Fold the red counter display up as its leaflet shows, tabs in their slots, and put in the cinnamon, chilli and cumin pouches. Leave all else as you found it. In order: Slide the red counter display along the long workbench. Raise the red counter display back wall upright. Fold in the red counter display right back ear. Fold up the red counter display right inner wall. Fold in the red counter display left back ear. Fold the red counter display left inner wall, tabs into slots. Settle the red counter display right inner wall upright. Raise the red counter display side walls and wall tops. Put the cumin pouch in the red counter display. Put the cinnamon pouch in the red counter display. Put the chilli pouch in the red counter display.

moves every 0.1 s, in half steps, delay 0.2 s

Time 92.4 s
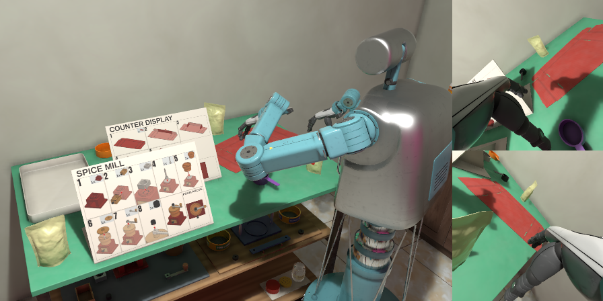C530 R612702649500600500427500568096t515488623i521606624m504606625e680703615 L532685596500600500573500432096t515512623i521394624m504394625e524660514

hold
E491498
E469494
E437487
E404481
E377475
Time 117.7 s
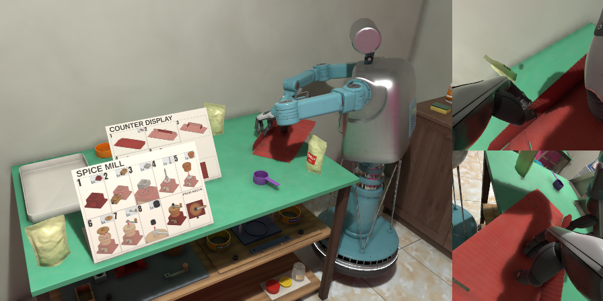C530 R585726710512596524457527414039t515519624i521572625m504574626e636671772 L552722687492600503590508457000t515461624i521450625m505450625e564658604

R483422526503534493500i500490499m501493498 L459500480
R477452535504546491500i500489499m501492498 L447500472499500496500e512482469
R473478538504552491500 L447500470
R471494540502554491500 L447498472498500498500
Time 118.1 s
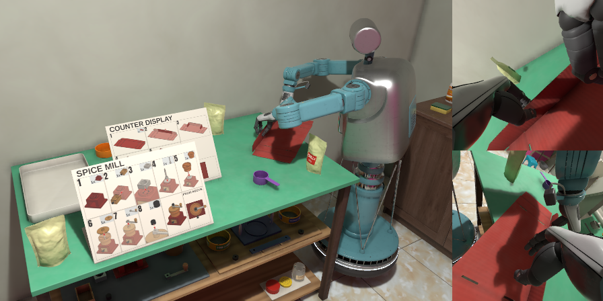C530 R584711713517596523447529420047t515519624i521582626m504579627e635663774 L549722685488599506589513457000t515460624i520449626m505449625e565659600

R472500542502556491500e500484502 L450500473498500498500
R472502542504556491500i500499500 L468500484500500498500
R472502542504554491500 L488500492
R474504542504554491500
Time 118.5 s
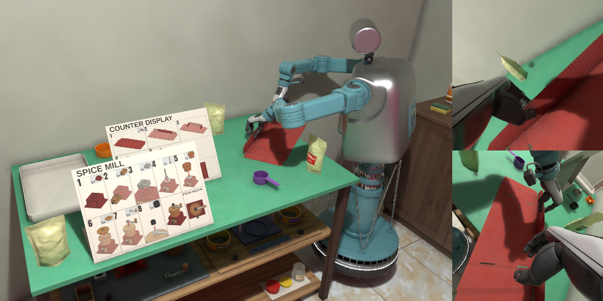C530 R579708721532594516423535446041t515519624i521575625m504574626e635660775 L538722679490599504589510457000t515460624i520449626m505449625e568656595

R472502542504554491500
R472502542505554493500
R474502542503554493500 Lt503472486m500510494
R476502542502554491500
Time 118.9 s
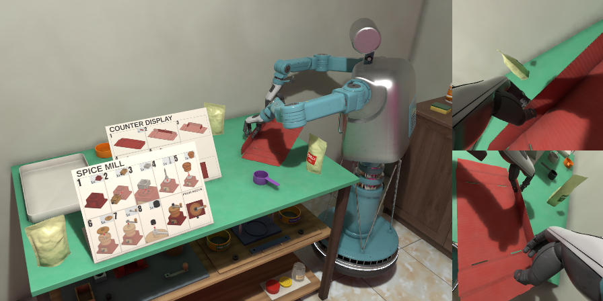C530 R573708729542591503411542481040t515519624i521574625m504574626e634658774 L536722678491599504590510457000t515460624i520449626m505449625e568656594

R476502542504554491500
R474502542504554491500
R477502539505552493500
R487500525503532495500e492488491
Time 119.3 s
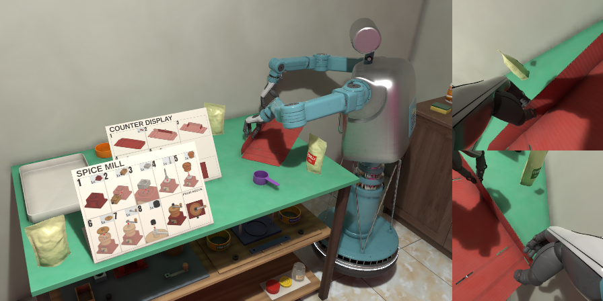C530 R568708737546588488414548517040t515519624i521574625m504574626e633657771 L536722678491599505590510457000t515460624i520449626m503450625e568656594

R494500509502512500500
hold
hold
hold
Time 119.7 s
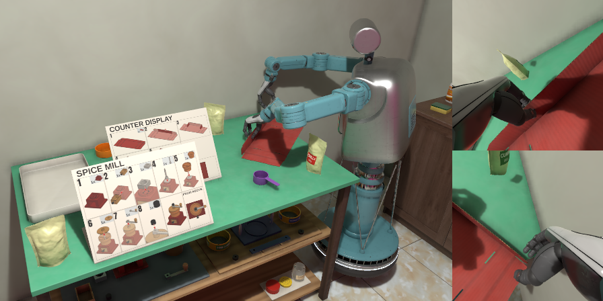C530 R565708742545587478422550538040t515519624i521574625m504574626e631655769 L536722678491599505590510457000t515460624i520449626m503450625e568656594

hold
hold
L500500502
L502500502
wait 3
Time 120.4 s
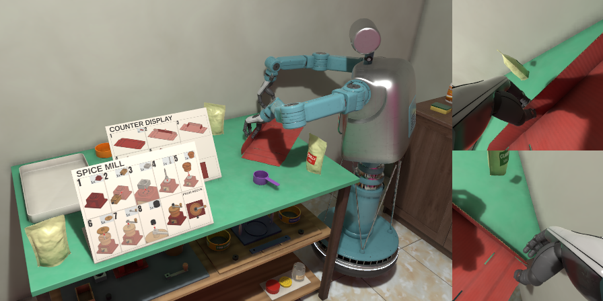C530 R565708742545587478422550538040t515519624i521574625m504574626e631655769 L536722678491599505590510457000t515460624i520449626m503450625e568656594

R503538505500494500500 L504512499500494500500
R509572506500490500500 L505522497500490500500
R531560494500492498500 L506520499500492500500
R550522476
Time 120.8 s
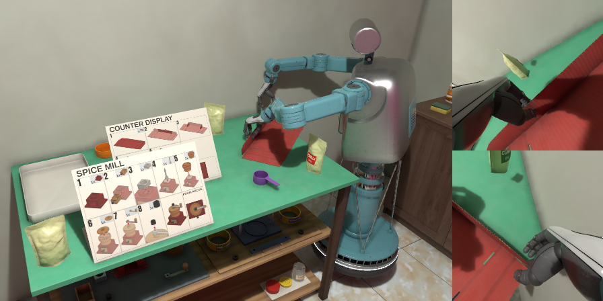C530 R566713743545587480421550536040t515519624i521574625m504574626e631657769 L537722678490599505591511459000t515460624i520450626m503449625e568656595

R557502460
R551500451
R537502440e502500502
R523502432
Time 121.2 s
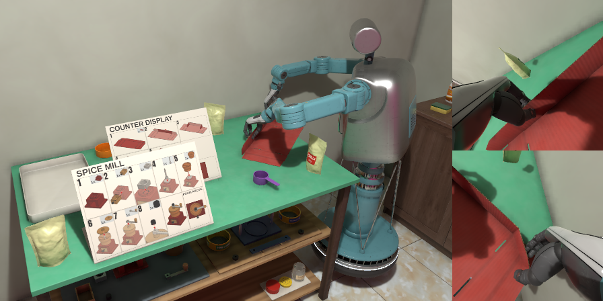C530 R576718737546587481420550534040t515519624i521574625m504574626e636662775 L537722678489599505591512461000t514460623i520449626m503449625e567657595

R504500428500498502500
R488500431501500506500
R469498437504500511500 Lt504473487m502511494
R453498448507500515500
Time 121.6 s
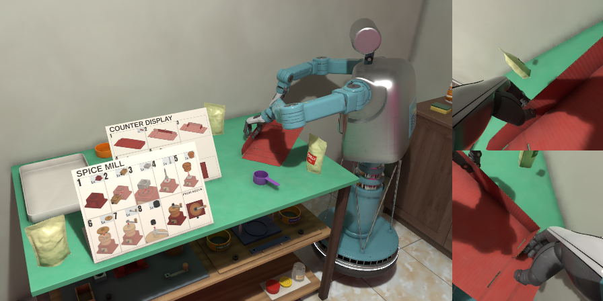C530 R579718723545587481419549534040t515519624i521574625m504574626e634662773 L537722678489599505591512461000t514460623i520449626m503449625e567657595

R440498465508500521500
R443496483509500525500
R491484498508500527500e508484519
R546470507504500532500
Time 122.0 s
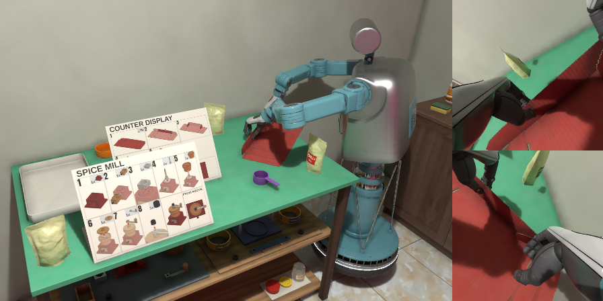C530 R569718714534593486415537536040t515519624i521574625m504574626e629662762 L537722678489599505592512461000t514460623i520449626m504449625e567657595

R568468531498502539500
R561472557491504545500
R551484579478504543500
R550498594466504535500e635532624
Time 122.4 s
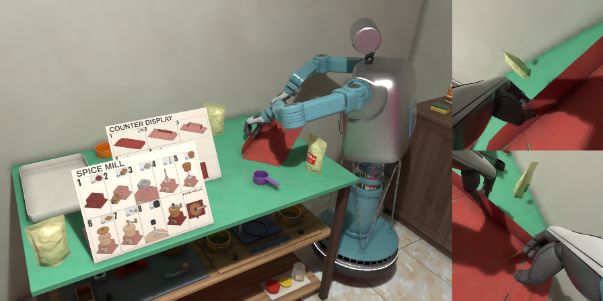C530 R576713718509599487408513538040t515519624i521574625m504574625e634659773 L537722678489599505592512461000t514459623i520449626m505449625e568657595

R548508605457502527500e659534611
R544514605453500522500e667530587
R529512574466500513500
R513506532
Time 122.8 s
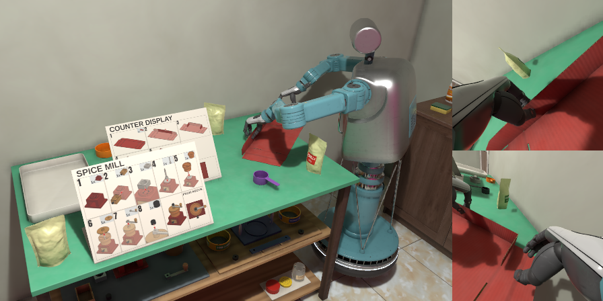C530 R585712736484592463408500539040t515519624i521574625m504574625e660665797 L537722678489599505592512461000t514459623i520449626m504449625e568657595

hold
hold
hold
hold
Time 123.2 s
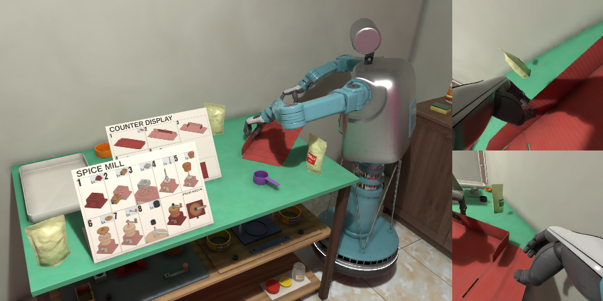C530 R588713742481587454408500539040t515519624i521574625m504574625e676667803 L537722678489599505592512461000t514459623i520449626m505449625e568657595

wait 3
R509524535485500507500 L509520496500500502500
R519548565470498512500 L515520493502498508500
R524572569468498513500 L519522492502498512500
R515582544474500511500 L517522493504500509500
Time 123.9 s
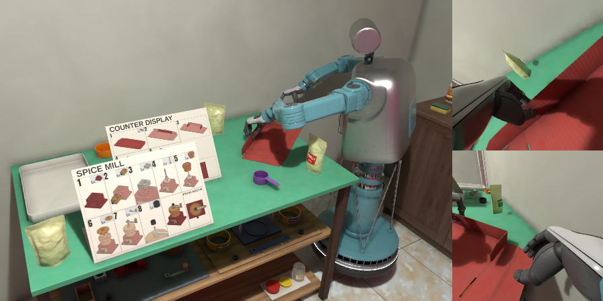C530 R589716746479583448408500539040t515519624i521574625m504574625e679668804 L537722678487599506591514462000t515459623i520449626m505449625e568657595

R502580510483500507500 L513522493503500505500
R493566483491500504500
R485532464
R481498459
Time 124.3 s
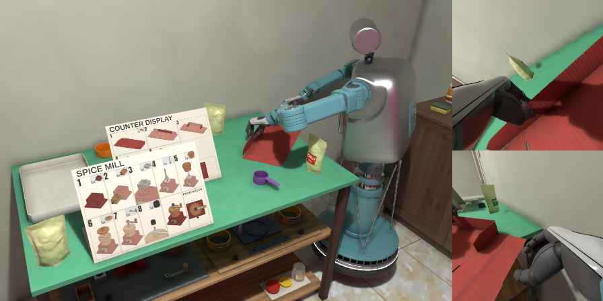C530 R591731753474571435407500537040t515519624i521574625m504574625e690675804 L539722677479597509590523463000t515459623i520448626m505448625e569659594

R488466472e485498499
R495452487e493478507
R498464500e500478508
Re501490504
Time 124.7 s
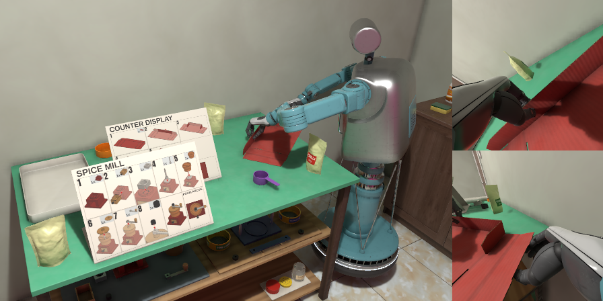C530 R589729746473571435407500538040t515519624i521574625m504574625e687680802 L539722677479597509590523463000t515459623i520448626m505448625e569659594

hold
hold
R496476489
R493452477 L509520494
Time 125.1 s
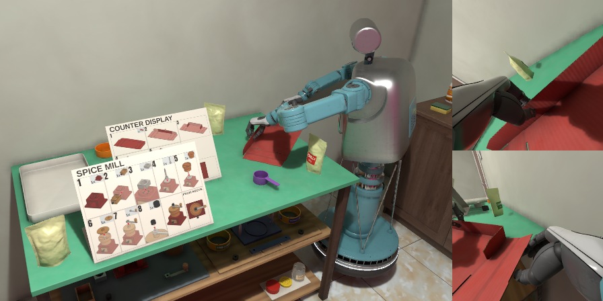C530 R589726746473571435407500538040t515519624i521574625m504574625e687678803 L539722677479597509590523463000t515459623i520448626m505448625e569659594

R489442466501496506500 L511520494
R485446458506488511500i501501500 L511520494
R482454451521476514500
R477460446540464514500
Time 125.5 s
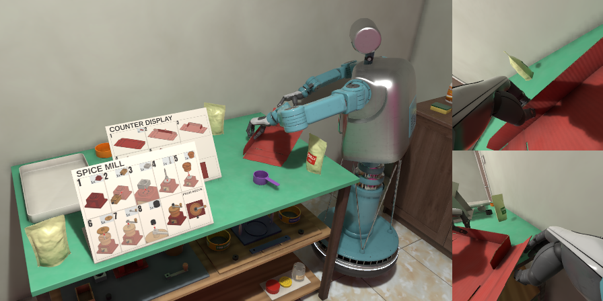C530 R587717741473571435407498536040t515519624i521574625m504574625e685676803 L540722677479597509590522463000t515459623i520449626m505448625e569659593

R473468438556450515500e413436491
R471478438566438513500
R469490449566426513500
R471498457559418510500
